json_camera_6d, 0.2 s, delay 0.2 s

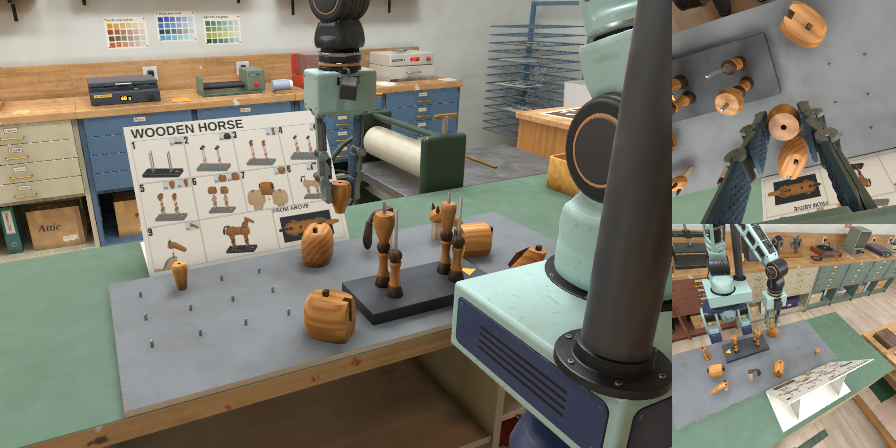R 7 -60 884, 0 93 37, -92 15 -37, 34. Base. Camera 479, -2 -93 -37
{"arm": {"position": [0.007, -0.060, 0.884], "rotation": [0.403, 0.337, -0.851, -0.915, 0.154, -0.373], "gripper": 0.034}, "base": [0.000, 0.000, 0.000]}

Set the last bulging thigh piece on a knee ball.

{"arm": {"position": [0.082, -0.082, 0.848], "rotation": [0.411, 0.332, -0.849, -0.911, 0.164, -0.378], "gripper": 0.026}, "base": [0.000, 0.000, 0.000]}
